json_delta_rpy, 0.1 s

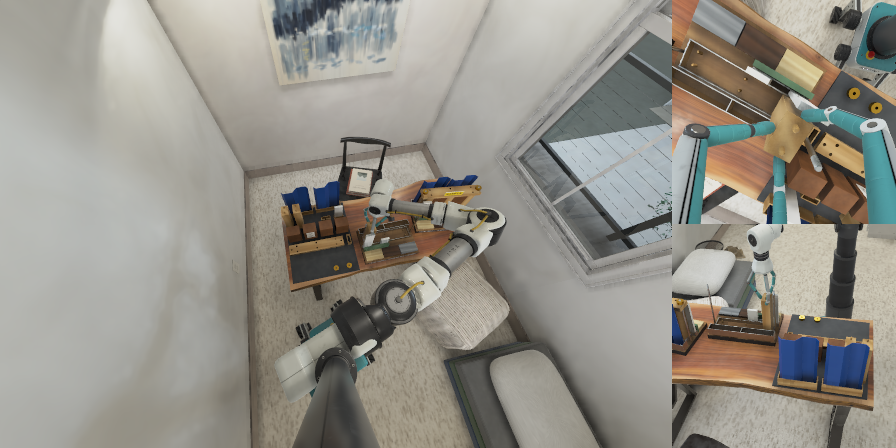R 375 -460 973, -4 2 -100, 30 95 1, 47, tips 0 -19 196, 34 11 199, -33 11 199. Base. Camera 29 -44 2012, 39 -22 -89, -50 -86 0

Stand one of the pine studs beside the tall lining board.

{"arm": {"grip": 0.28, "thumb": {"thumb_x": 0.0, "thumb_y": -1.0, "thumb_z": 0.1}, "index": {"index_x": 1.3, "index_y": 0.0, "index_z": 0.1}, "middle": {"middle_x": -1.4, "middle_y": 0.1, "middle_z": 0.1}}}
